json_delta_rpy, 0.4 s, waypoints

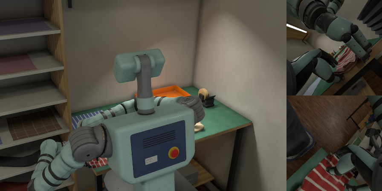R 365 109 19, 0 -57 -82, 0 82 -57, 31, tips 13 21 104, 17 64 106, 3 64 105. L 445 108 20, 0 -62 -79, 0 79 -62, 32, tips 13 -11 105, 17 -55 105, 4 -55 105. Base. Camera -855 539 1013, 78 -44 -44, -48 -87 2

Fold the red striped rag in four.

{"right": {"position": {"x": 0.2, "y": -0.3, "z": -0.4}, "grip": 0.31, "thumb": {"thumb_x": 0.1, "thumb_y": 5.3, "thumb_z": 0.0}, "index": {"index_x": 0.0, "index_y": -1.0, "index_z": -0.1}, "middle": {"middle_x": 1.0, "middle_y": -0.1, "middle_z": 0.0}}, "left": {"position": {"x": 0.0, "y": 0.0, "z": -0.2}, "grip": 0.28, "thumb": {"thumb_x": 0.1, "thumb_y": -0.9, "thumb_z": -0.1}, "index": {"index_x": 0.0, "index_y": 9.7, "index_z": 0.1}, "middle": {"middle_x": 0.0, "middle_y": 8.0, "middle_z": 0.1}}, "base": {"forward": 0.2, "left": 0.0, "turn_left": 0.0}}
